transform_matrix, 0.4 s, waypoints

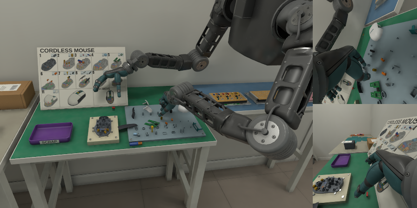R 604 -178 98, 31 52 -79, 93 -34 14, 96, tips 15 -12 123, 21 106 124, 4 106 125, -13 107 122. L 364 -64 44, 45 -25 -86, 37 93 -8, 16, tips 15 -25 125, 15 -69 126, 7 -43 74, -10 -40 66. Base. Camera 581 784 587, -19 -84 -50, -98 19 5
right matrix: 0.198 0.929 0.312 0.604 0.780 -0.342 0.524 -0.178 0.593 0.139 -0.793 0.098; gripper: 0.096; thumb: 0.015 -0.012 0.123; index: 0.021 0.106 0.124; middle: 0.004 0.106 0.125; ring: -0.013 0.107 0.122
left matrix: -0.814 0.368 0.450 0.364 0.278 0.926 -0.254 -0.064 -0.510 -0.082 -0.856 0.044; gripper: 0.016; thumb: 0.015 -0.025 0.125; index: 0.015 -0.069 0.126; middle: 0.007 -0.043 0.074; ring: -0.010 -0.040 0.066
base: 0.000 0.000 0.000

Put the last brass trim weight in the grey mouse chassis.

right matrix: 0.198 0.929 0.311 0.604 0.780 -0.342 0.524 -0.178 0.593 0.139 -0.793 0.098
left matrix: -0.916 0.280 0.286 0.361 0.244 0.957 -0.157 -0.061 -0.318 -0.074 -0.945 0.041; gripper: 0.007; thumb: 0.015 -0.032 0.123; index: 0.016 -0.062 0.124; middle: 0.007 -0.043 0.071; ring: -0.010 -0.040 0.064
